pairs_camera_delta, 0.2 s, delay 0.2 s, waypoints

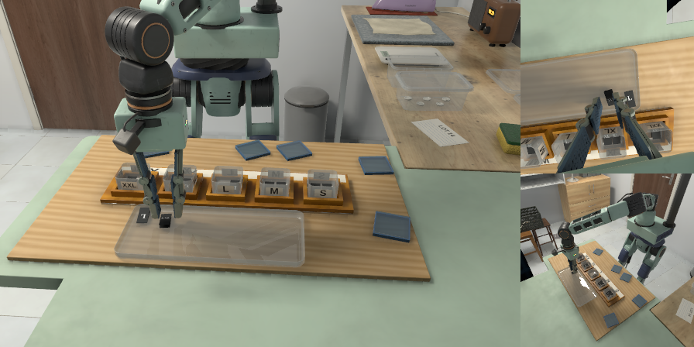R -158 52 710, 0 83 56, -100 3 -5, 25. Base. Camera 492, 0 -83 -56

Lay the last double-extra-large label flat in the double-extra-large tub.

position x=-5 y=-1 z=-3 rotation rx=+0.2 ry=+0.0 rz=-0.2 | base forward=+0 left=+0 turn_left=+0.0
